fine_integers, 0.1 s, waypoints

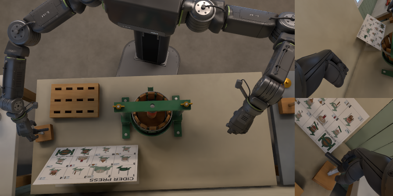R 620 -402 854, 0 0 -100, 93 38 0, 44, tips 13 11 104, 20 67 105, 5 68 105, -8 34 56, -18 33 50. L 432 399 1143, 10 -3 -99, -94 34 -10, 0, tips 18 -37 67, 15 -40 105, 5 -37 62, -8 -34 55, -19 -32 50. Base. Camera 591 137 2048, -20 -5 -98, -23 97 0
61992,-40249,85435,17490,26073,-25,4354,1252,1127,10447,1969,6702,10522,543,6779,10548,-829,3384,5590,-1823,3293,5033,43168,39852,114251,-17681,25205,-1234,0,1766,-3719,6740,1479,-4021,10466,472,-3702,6202,-834,-3406,5528,-1852,-3235,4987,0,0,0

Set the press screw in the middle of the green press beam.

62046,-40226,85529,17488,26074,-24,1196,1518,3462,10165,1901,5481,10375,342,5528,10302,-834,3385,5555,-1810,3301,5035,43161,39850,114257,-17591,25255,-1236,0,1861,-3782,6708,1478,-4027,10480,471,-3702,6194,-830,-3332,5614,-1894,-3202,5079,4,22,1
